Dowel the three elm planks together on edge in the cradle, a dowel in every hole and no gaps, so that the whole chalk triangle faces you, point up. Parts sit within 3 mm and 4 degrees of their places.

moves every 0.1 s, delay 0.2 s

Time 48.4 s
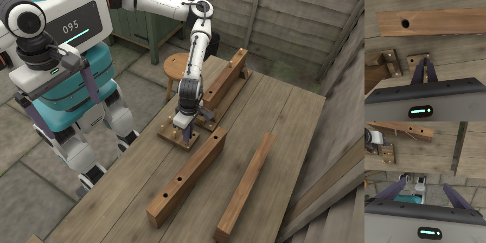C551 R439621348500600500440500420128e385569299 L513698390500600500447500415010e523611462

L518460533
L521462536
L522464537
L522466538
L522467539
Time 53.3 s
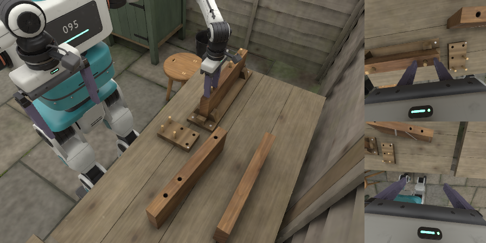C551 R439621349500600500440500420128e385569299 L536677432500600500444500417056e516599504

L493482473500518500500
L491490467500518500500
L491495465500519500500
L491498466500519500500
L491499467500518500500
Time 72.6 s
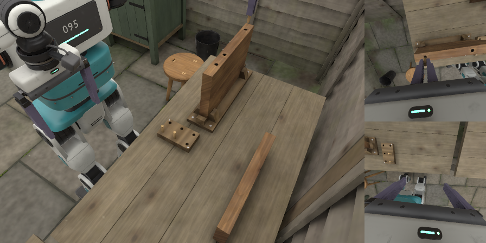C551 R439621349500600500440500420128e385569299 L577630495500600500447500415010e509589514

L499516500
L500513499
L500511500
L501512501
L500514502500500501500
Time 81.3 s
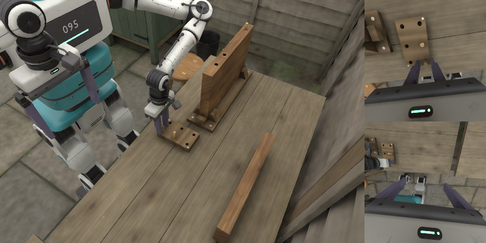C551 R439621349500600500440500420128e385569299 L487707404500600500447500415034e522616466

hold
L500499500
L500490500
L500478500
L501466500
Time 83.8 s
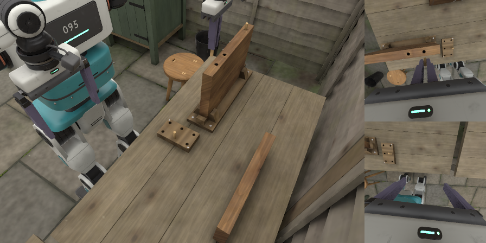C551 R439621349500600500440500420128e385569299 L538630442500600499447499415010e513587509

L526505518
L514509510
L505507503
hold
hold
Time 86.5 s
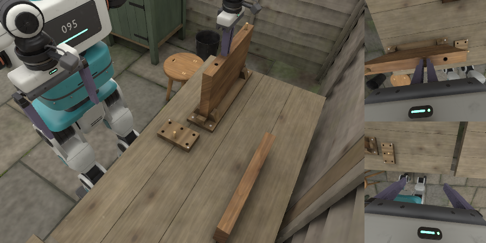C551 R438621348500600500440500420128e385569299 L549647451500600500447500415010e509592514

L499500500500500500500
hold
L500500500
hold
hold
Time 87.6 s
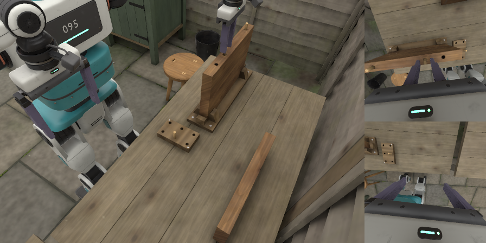C551 R439621349500600500440500420128e385569299 L548640451500600500447500415034e510590512

L494505491
L498507497
L500508501499500501500
L499508502499500502500
L499511502
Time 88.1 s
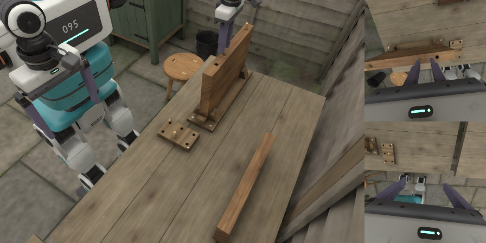C551 R439621349500600500440500420128e385569299 L545640446500600501447500415034e512590511

L499515502500500502500
L499519503500500503500
L500522503500500504500
L500520503
hold
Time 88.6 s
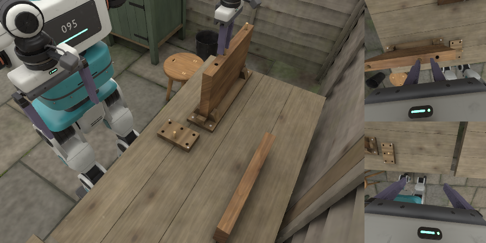C551 R438621348500600500440500420128e385569299 L545641447499600500447499415034e512591511

hold
L500514502499500502500
L500509501499500501500
L500503500500500501500
L500496499500500500500
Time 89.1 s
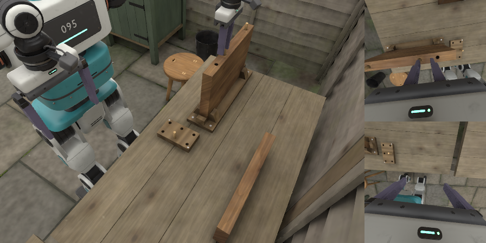C551 R438621348500600500440500420128e385569299 L545641447500600500447500415034e512591511

L497485495e501491497
L491477490e503490494
L479484477e506494490
L468497466e510495482
L464508460e511496480
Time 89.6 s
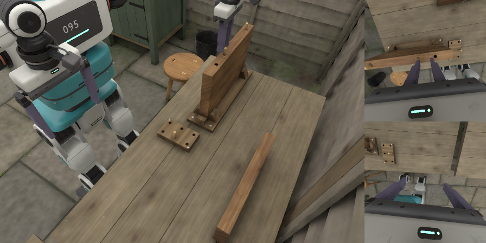C551 R439620349500600500440500420128e385569299 L543635443500600500447500415034e513588508

L464515460e512498476
L464519461e512500475
L465521461e512500472
L466524462
L467527463
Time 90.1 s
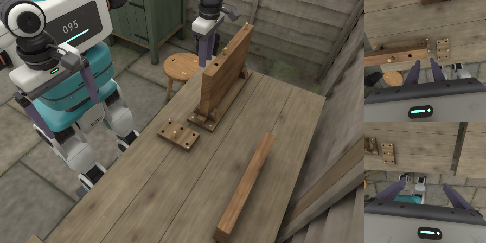C551 R439620349500600500440500420128e385569299 L523641422500600501447501415034e520587494

L469532467
L472537470
L477543474
L481547478
L485551483e502520481
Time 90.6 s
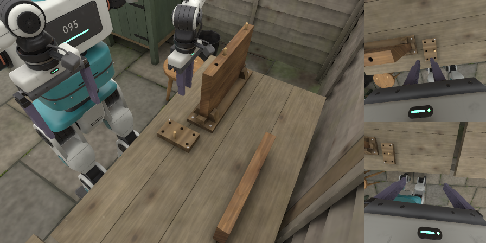C551 R439621349500600500440500420128e385569299 L506658404500600501447501415034e524593475

L488553487
L493554491
L496554495
L498553498
L499548499e495523495
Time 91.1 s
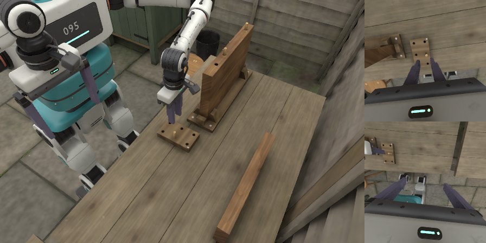C551 R439620349500600500440500420128e385569299 L500687397500600501447501415034e524606465

L500537500e496515497
L501525500
L500513500
L500503500499500499500
hold
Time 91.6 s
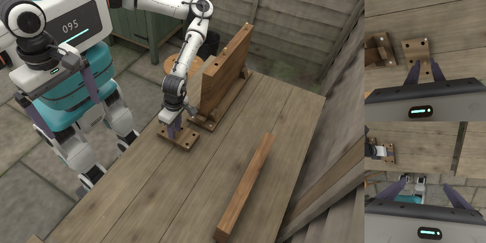C551 R439621349500600500440500420128e385569299 L499707396500600501447501415034e522614463

hold
L500500500500500500466
hold
hold
hold
hold
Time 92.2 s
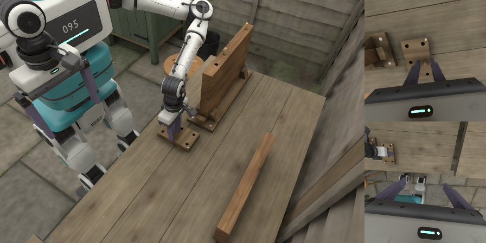C551 R439621349500600500440500420128e385569299 L499707396500600500447500415034e522614463

hold
L500498500
L500490500
L501479499
L500467500
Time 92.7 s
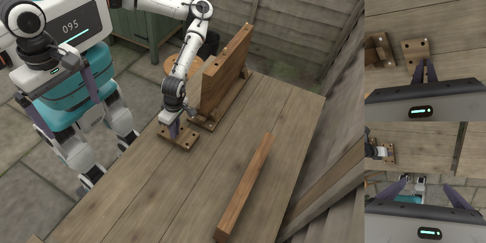C551 R439621349500600500440500420128e385569299 L499707396500600500447500415010e522614463

L500458500
L501453502e504475505
L503451503e504473508
L507451507e502476511
L511452511e501477516
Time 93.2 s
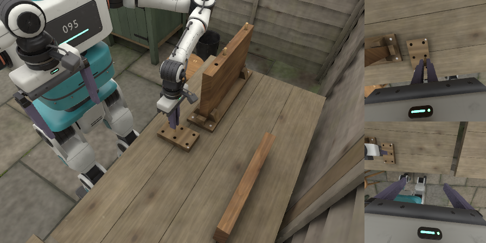C551 R439621349500600500440500420128e385569299 L499688397501600500447500415010e524605466

Re500500500 L515454514e500477521
L518456517
L521458520
L523460523
L525463524
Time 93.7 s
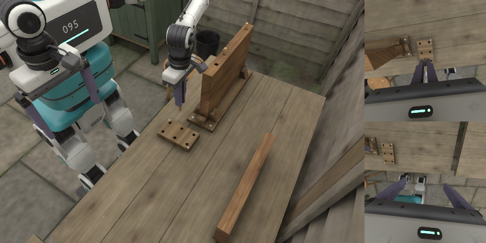C551 R439621349500600500440500420128e385569299 L507660404500600500447500415010e524591479

L526465525
L527466526
L527466526
L528467527
L529469528e492491518
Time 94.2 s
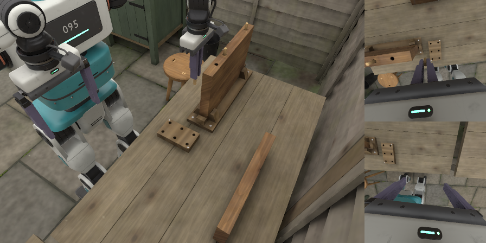C551 R439621349500600500440500420128e385569299 L521640417500600500447500415010e520586493

L530472529
L530478529
L525496523
L518512516
L509514508
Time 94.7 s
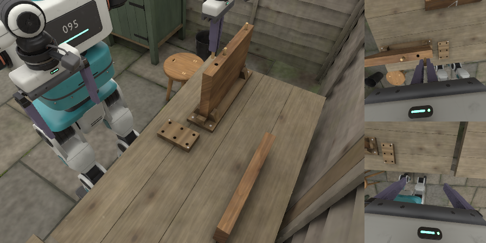C551 R439621349500600500440500420128e385569299 L537626432500600499447499415010e516584501

L503508502
L500504500
hold
hold
hold
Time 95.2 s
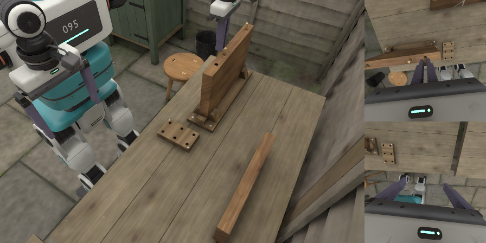C551 R439621349500600500440500420128e385569299 L540631436500600500447500415010e516586503

L497508501
L495515503
L497518503499501500500
L499516501
L500513500
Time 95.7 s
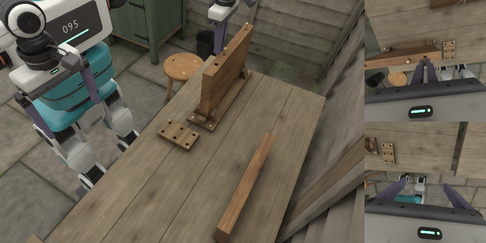C551 R439621349500600500440500420128e385569299 L539635436501600500447500415010e515587504

L500511500
L500512500501500501500
L500513501
L501518501
L501521502
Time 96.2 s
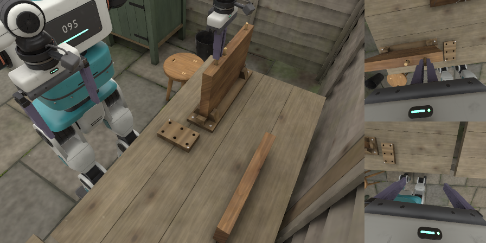C551 R439620349500600500440500420128e385569299 L539641436500600500447500415010e515590506

L500524502501500502500
L500525503
L500523503
L500522503
hold
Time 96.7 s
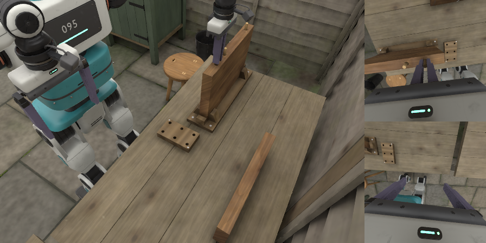C551 R438621348500600500440500420128e385569299 L539646436500600499447499415011e514591506

hold
hold
L499508502501500501524
L499502501501500500500
L499501500
hold
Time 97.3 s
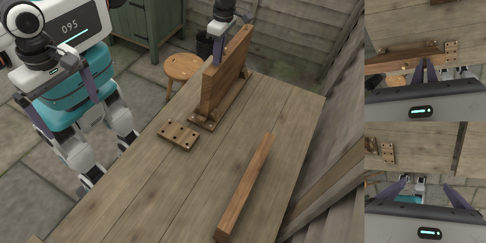C551 R439621348500600500440500420128e385569299 L539647436500600499447499415010e514592507

L499499500500500500500
L500499500
hold
hold
hold
L500492500e500494499
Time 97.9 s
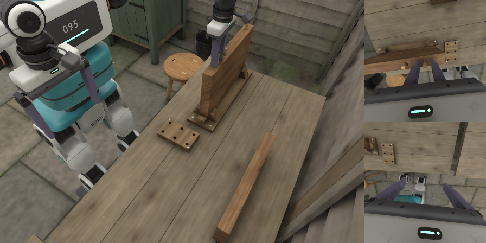C551 R439620349500600500440500420128e385569299 L539647436500600500447500415034e514591506

L500483500
L500479500
L499479500
L497481497
L495486493
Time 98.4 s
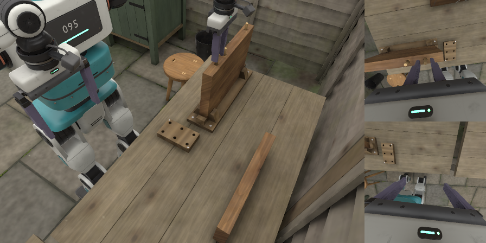C551 R439621349500600500440500420128e385569299 L539639436500600500446500416034e515588506

L494494489500499500500
L493502488
L495506493
L498507498
L500508501500500501500
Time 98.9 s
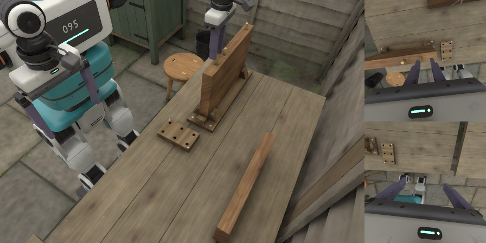C551 R439621348500600500440500420128e385569299 L536636432500600500447500415034e516587502

L500508501500500502500
L500512502
L500516502500500502500
L499521502500500503500
L499525502
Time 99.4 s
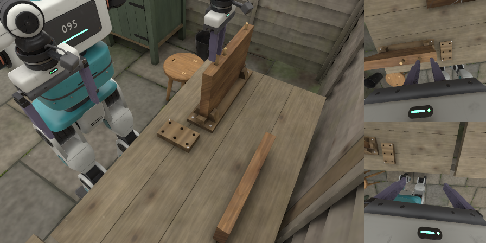C551 R438621349500600500440500420128e385569299 L536637432500600500447500415034e516588502

L500527503
L500526502499500503500
L500523502
hold
hold
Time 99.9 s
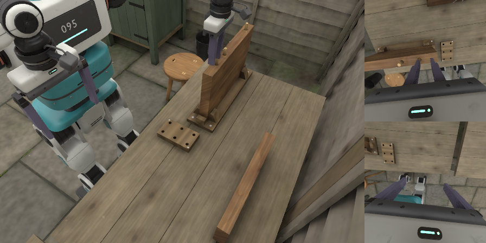C551 R438621349500600500440500420128e385569299 L536641432500600500447500415034e516589503

L500514501500500502500
L501509501500500501500
L501503500499500501500
L501496499499500500500
L501489499e499494501
L500483499e499490500
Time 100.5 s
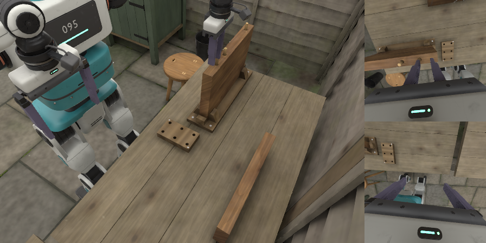C551 R439621348500600500440500420128e385569299 L536641432500600501447501415034e516589502

L500482500e500492498
L500485500
L500491500
L500497500
hold
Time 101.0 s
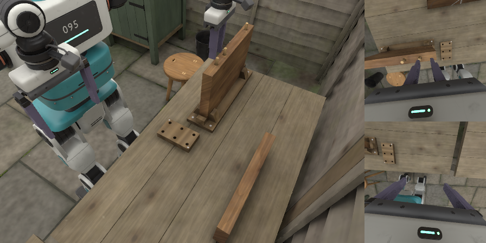C551 R439620349500600500440500420128e385569299 L536633432500600500447500415034e516586501

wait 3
L500501501
hold
L500501500
hold
hold
B501500499
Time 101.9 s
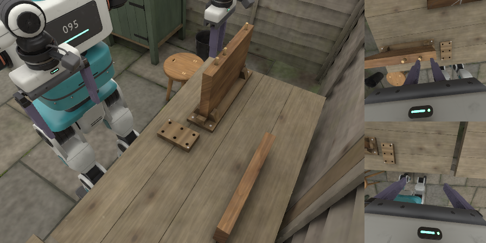C551 R439621349500600500440500420128e385569299 L536633432500600500447500415034e516586502

B502500492
B503500478
L500500499 B505500462
R499500499 L500500498500501500500 B508500449
B510499439
B511499432
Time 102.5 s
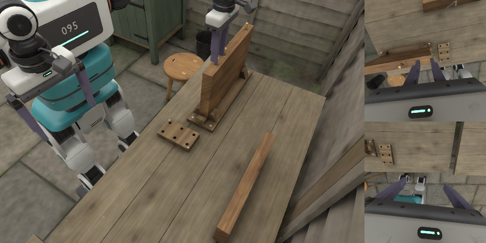C551 R434620345500600500434500425128e373569300 L537633420500600500440500420034e525586488

L499500499 B511499429
R499500500 B511500431
B510500437
B508499446
L500500501 B506499458
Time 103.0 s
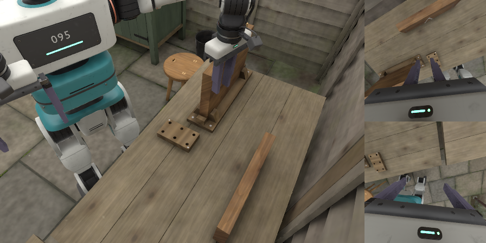C551 R416620335500600500417500444128e346569307 L535633381500600500422500438034e541586450

B504500472
R501500501 L501500502 B502500487
R502500501
hold
hold
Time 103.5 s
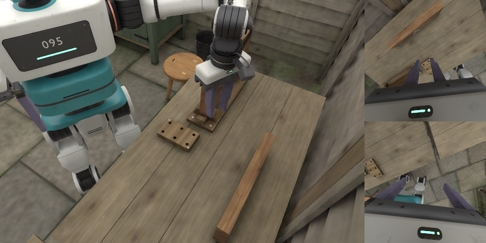C551 R407621332500600500411500454128e337569311 L531633364500600500415500447034e544586436

L500500500
hold
hold
L504495497500503500522
L509492493500508500500
L515500488500513500500
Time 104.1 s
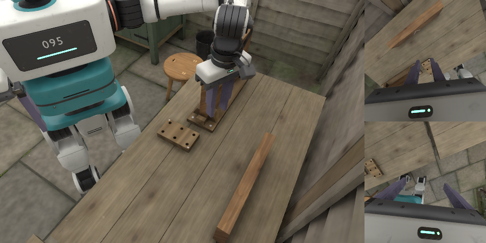C551 R407621332500600500411500454128e337569311 L531633365500600500415500448034e544586436

L519512485500516500500
L520519484500517500500
L519520485500518499500
L518520486500518499500
L518520486499518499500
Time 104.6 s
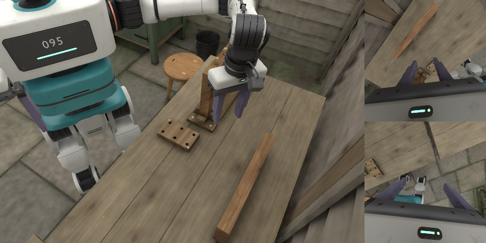C551 R407621332500600500411500454128e337569311 L539636358499600500405499469056e544587431

L517520487499518500500
L517520487500518500500
L516520487500519499500
L517520487499519499500
L517521487499518500500e498502489
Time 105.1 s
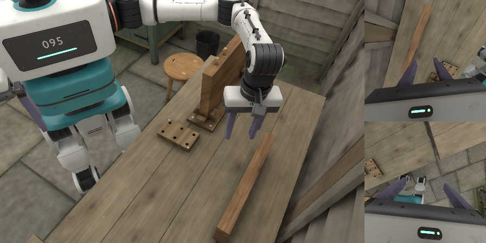C551 R407621332500600500411500454128e337569311 L549648350499600501400499506056e543591424

L517521487500518500500e497502487
L517522487500518499500e497507484
L516524487500518499500
L514524489499516499500
L511522492499513499500
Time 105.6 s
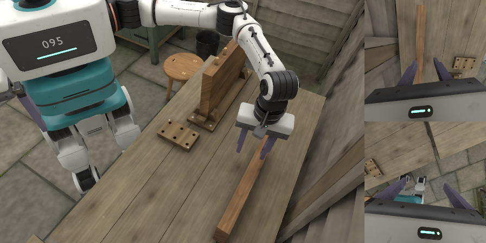C551 R407620332500600500411500454128e337569311 L559660343499600501408499539056e542594415

L506516495
L502508498500502500500
L500503500
hold
L500500500
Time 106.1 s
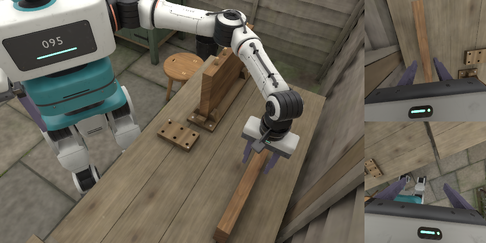C551 R407621332500600500411500454128e337569311 L562668340500600500415500553056e541597412

hold
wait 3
L499499501
hold
hold
hold
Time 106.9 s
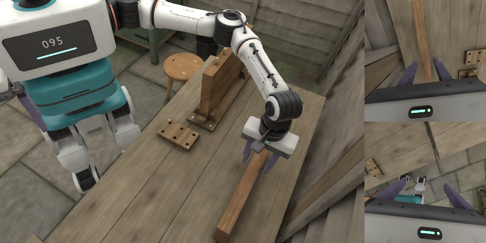C551 R407621332500600500411500454128e337569311 L562668341500600500415500553056e541597412

L500510500
L500521500
L501532500
L501540500
L500544501e497515498
